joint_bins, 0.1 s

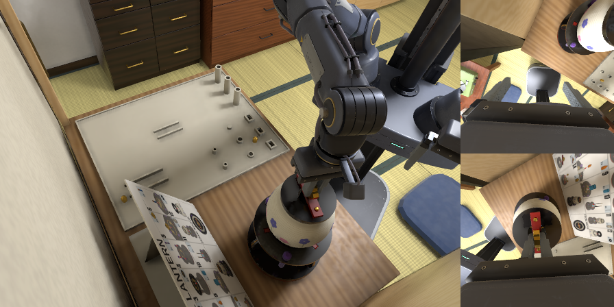R joints 3 54 47 61 -53 91 -6, 575 -80 302, 0 0 -100, 72 -69 0, 11. L joints -27 20 -5 95 -17 73 28, 431 118 339, 0 0 -100, 0 -100 0, 110. Torso joints 524. Base. Camera 954 -69 861, -51 -28 -81, -55 83 7

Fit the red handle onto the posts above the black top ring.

127 127 128 126 129 131 127 1 128 128 128 128 128 128 128 255 128 128 128 128
